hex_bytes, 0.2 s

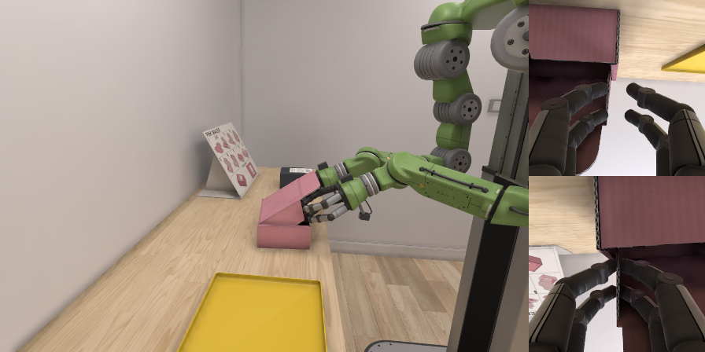R 101 319 976, -90 43 5, -7 -3 -100, 0, tips 18 -5 146, 18 8 146, -18 7 146, -18 -6 146. L 124 303 768, -89 45 4, -3 2 -100, 20, tips 18 18 146, 18 -18 147, -18 -18 147, -18 18 147. Base. Camera 418, 0 26 96, 100 -1 0

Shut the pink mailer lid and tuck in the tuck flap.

800800800800800800FFF8008008008008008008008008008008008007B79E87CF7FC95F842D67800800800800800800800800800800800800800800800
